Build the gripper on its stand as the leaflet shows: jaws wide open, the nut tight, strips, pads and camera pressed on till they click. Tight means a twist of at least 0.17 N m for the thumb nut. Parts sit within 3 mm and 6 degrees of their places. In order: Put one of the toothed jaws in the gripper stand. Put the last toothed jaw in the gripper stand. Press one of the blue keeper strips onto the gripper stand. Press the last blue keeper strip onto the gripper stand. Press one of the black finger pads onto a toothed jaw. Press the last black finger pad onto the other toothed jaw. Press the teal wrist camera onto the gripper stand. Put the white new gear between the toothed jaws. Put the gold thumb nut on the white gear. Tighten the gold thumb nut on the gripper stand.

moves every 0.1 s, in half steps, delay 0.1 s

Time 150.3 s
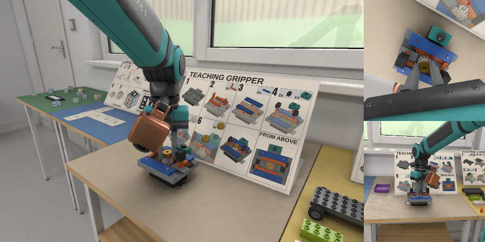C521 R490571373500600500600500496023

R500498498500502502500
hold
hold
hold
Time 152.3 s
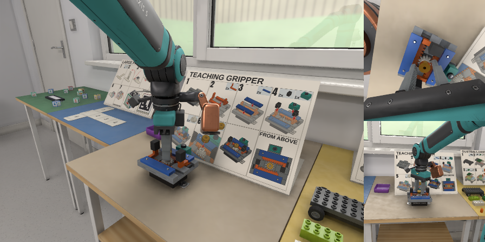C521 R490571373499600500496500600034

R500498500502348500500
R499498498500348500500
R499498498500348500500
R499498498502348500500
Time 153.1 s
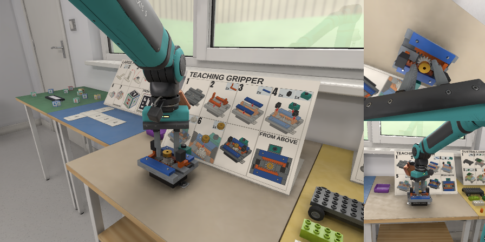C521 R490572373500600500401500488034

R500498500500348500500
R500498500500348500500
R498498500500348500500
R499498498500348502500
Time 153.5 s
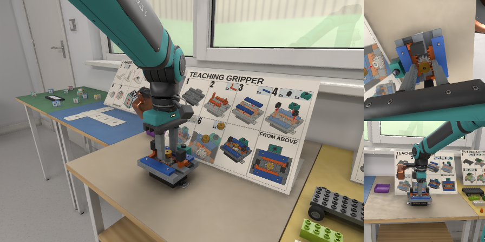C521 R490572373500600500441500419034

R499498498500348502500
R500498498500348502500
R500498498500348500500
R500498498500348500500
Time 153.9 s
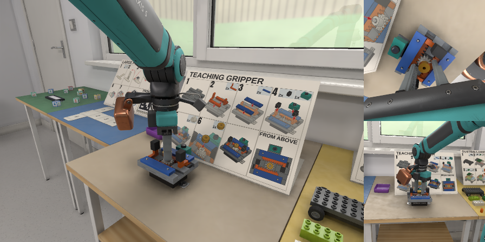C521 R490572373500600500519500402034

R500498498500356500500
R500498500500394500500
R500498500500438500500
hold
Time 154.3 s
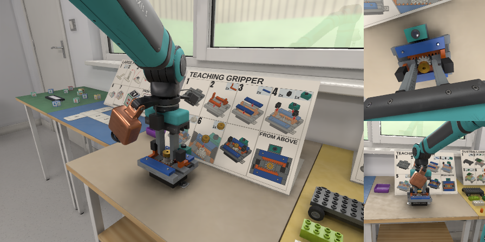C521 R490572373500600500579500439034

hold
hold
hold
R499498498500502500466
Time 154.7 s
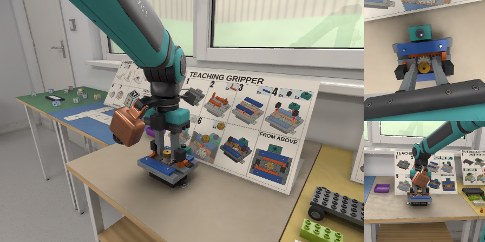C521 R490572373500600500583500444034

hold
hold
R499498498500500500500
R499498498500506500500
R499498498500546500500
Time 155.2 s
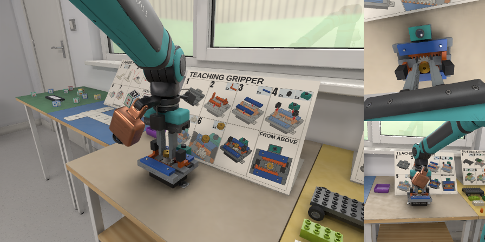C521 R490572373500600500582500443023

R499498498500590500500
R499498498500628500500
R499498498500644500500
R499498498500650500500
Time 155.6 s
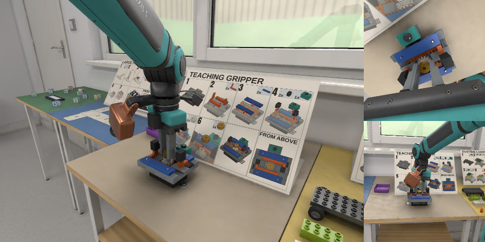C521 R490572373500600500549500413023

R499498498500652500500
R499498498500654500500
R499498498500654500500
R499498498500652500500
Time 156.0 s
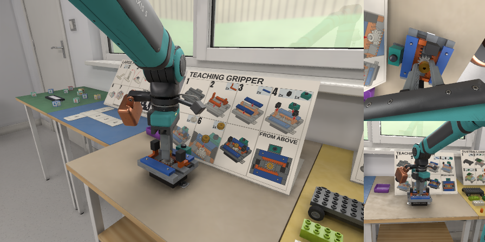C521 R490572373500600500470500405023

R499498498500652500500
R499498498500652500500
R500498498500652502500
R500498498500652502500
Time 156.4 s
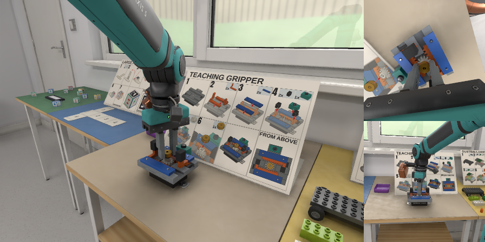C521 R490572373500600500410500457023

R500498498500652502500
R500498498498652500500
R500498498498652500500
R500498498498652500500
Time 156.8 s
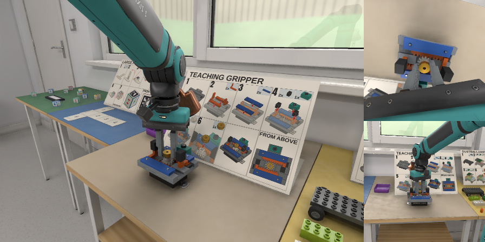C521 R490572373500600500407500537023

R500498498500652500500
R500498498500652500500
R500498498498652500500
R500498498498652500500
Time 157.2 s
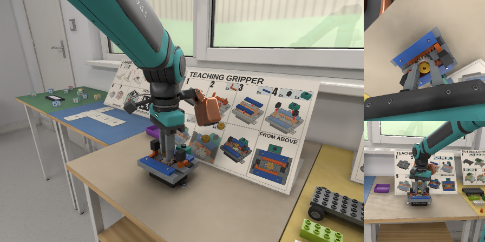C521 R490572373500600500464500593023

R500498498498652500500
R500498498498652500500
R500498498500652502500
R500498498500652502500
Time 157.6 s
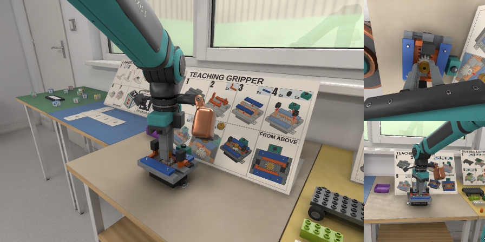C521 R490572373500600500544500590023

R500498498500652502500
R500498498498652501500
R500498498498646501500
R500498498498608501500
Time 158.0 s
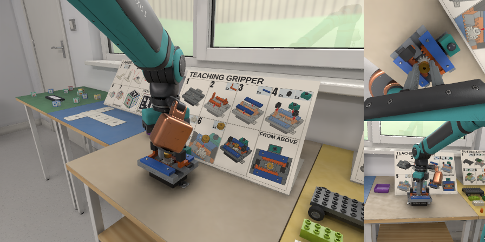C521 R490572373500600500596500529023

hold
hold
hold
R500498498500502500500
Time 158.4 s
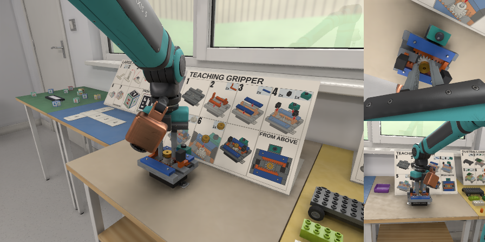C521 R490572373500600500600500493023

hold
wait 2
R500498498500500500515
R500498498500498500511
hold
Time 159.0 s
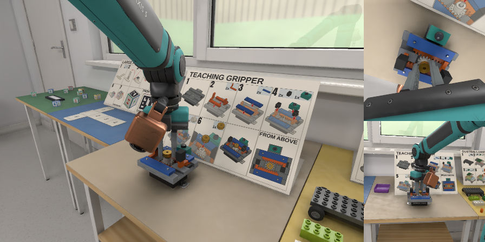C521 R490572373500600500600500492027

R499498498
R499498498500492500500
R499498498500456500500
R499498498500410500500
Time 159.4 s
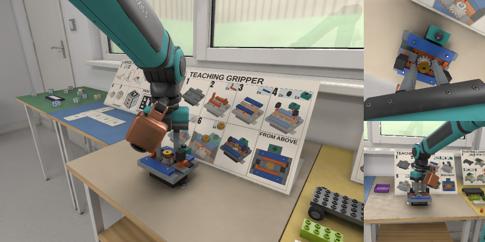C521 R490572373500600500600500493034

R500498498502374500500
R500498498502356500500
R500498500500350500500
R498498500500348500500
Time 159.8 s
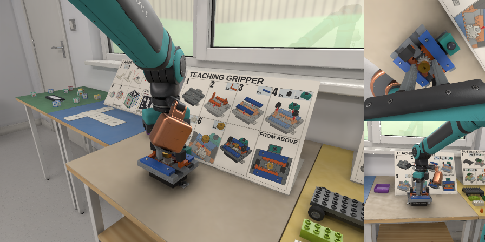C521 R490572373499600500589500546034

R498498500500348500500
R499498498502348500500
R500498498502348500500
R500498498502348499500
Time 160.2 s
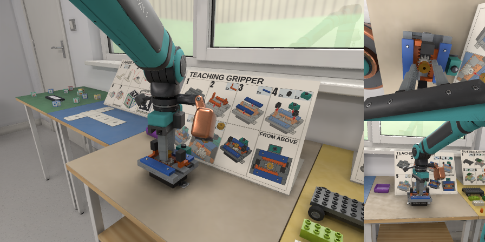C521 R490572373499600499527501596034

R500498498502348499500
R499496498502348499500
R499496498502348500500
R499498498500348500500
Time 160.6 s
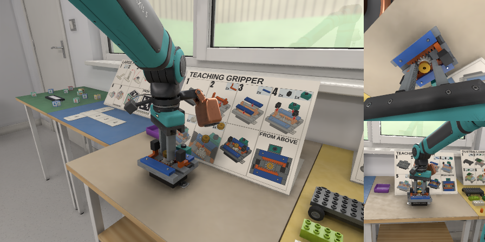C521 R490572373500600500448500585034

R500498500500348500500
R500498500500348500500
R500498500502348500500
R500498498502348500500
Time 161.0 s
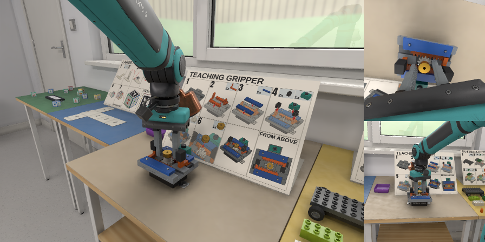C521 R490572373500600499402500519034

R500498498502348500500
R500498498500348500500
R499498498500348500500
R499498498500348500500
